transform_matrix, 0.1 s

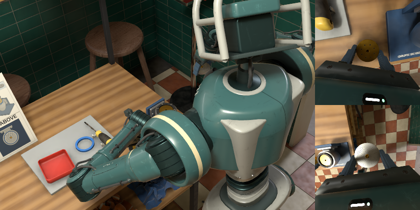R 448 -300 190, 28 2 -96, 8 -100 0, 68. L 414 63 33, 28 -12 -95, -39 -92 0, 61. Base. Camera -403 612 1172, 57 -45 -69, -66 -75 -5
right matrix: 0.957 0.080 0.279 0.448 0.076 -0.997 0.022 -0.300 0.279 0.000 -0.960 0.190; gripper: 0.068
left matrix: 0.876 -0.390 0.284 0.414 -0.370 -0.921 -0.122 0.063 0.309 0.002 -0.951 0.033; gripper: 0.061
base: 0.000 0.000 0.000

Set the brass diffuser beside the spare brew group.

right matrix: 0.957 0.080 0.279 0.447 0.076 -0.997 0.023 -0.300 0.280 0.000 -0.960 0.190; gripper: 0.058
left matrix: 0.876 -0.389 0.285 0.413 -0.370 -0.921 -0.123 0.063 0.311 0.002 -0.950 0.024; gripper: 0.051
